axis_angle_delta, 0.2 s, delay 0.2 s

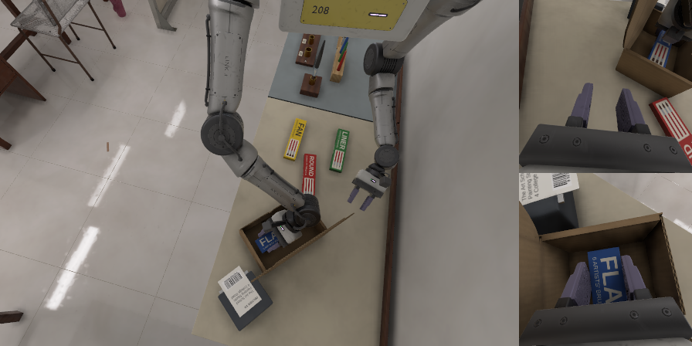R 491 -120 62, 41 -57 -72, -81 -59 1, 45. L 354 163 93, 78 -44 -45, -50 -87 0, 36. Base. Camera 647 -175 923, -41 1 -91, -7 100 4

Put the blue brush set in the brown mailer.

right position: 0.0 0.0 -3.3; rotation: 0.47 -0.02 0.88 0.9; gripper: 6.2
left position: 0.0 0.0 0.0; rotation: 0.71 -0.68 -0.19 0.1
